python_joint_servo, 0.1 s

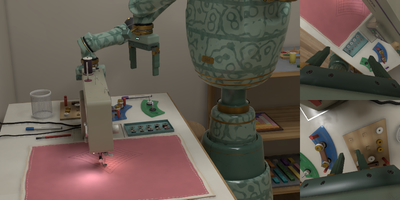R joints 22 42 -25 91 82 -112 4, 422 -364 77, -2 0 -100, 79 -61 -1, 34. L joints 107 0 -116 90 -97 76 -117, 409 -43 252, 0 0 -100, 0 -100 0, 110. Torso joints 400. Base. Camera 1397 1222 696, -59 -74 -33, -78 63 -2
right.servo_j([0.390, 0.733, -0.443, 1.592, 1.435, -1.962, 0.072])
right.gripper.move(0.034)
left.servo_j([1.871, 0.001, -2.024, 1.577, -1.698, 1.333, -2.049])
left.gripper.move(0.110)
torso.move(0.400)
base.move(0.000, 0.000, 0.000)

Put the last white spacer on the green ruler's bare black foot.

right.servo_j([0.554, 0.657, -0.478, 1.337, 1.380, -1.911, -0.297])
